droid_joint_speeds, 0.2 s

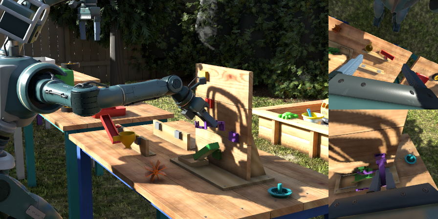R joints 88 95 -84 94 -104 49 10, 485 -611 218, 70 -21 -68, -17 -98 13, 13. L joints 155 3 -115 67 -24 104 -124, 352 -6 499, 0 0 -100, 0 100 0, 110. Torso joints 262. Base. Camera -640 -1830 594, 59 78 -19, 80 -60 -1

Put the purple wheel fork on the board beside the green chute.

[-0.03, -0.20, 0.02, -0.23, 0.03, -0.07, -0.09, 1.00, 0.01, 0.00, 0.00, 0.01, 0.00, 0.00, 0.00, 0.00, 0.000, 0.000, 0.000, 0.00]
